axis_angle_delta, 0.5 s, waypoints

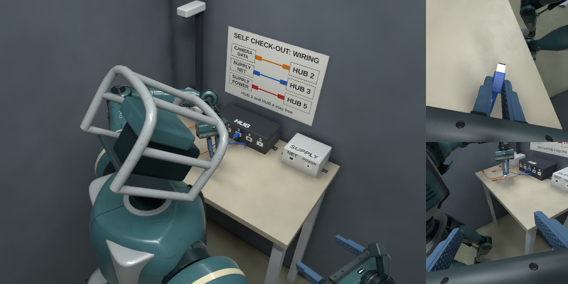R 338 -226 1126, -3 92 -38, 100 6 5, 110. L 386 334 963, -7 -39 -92, -98 19 -1, 15. Base. Camera -103 -486 1808, 39 67 -64, 87 -49 3

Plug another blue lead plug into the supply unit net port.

left position: 6.1 -4.0 0.3; rotation: -0.01 0.00 1.00 33.2; gripper: 0.0
base: 0.0 0.0 0.0
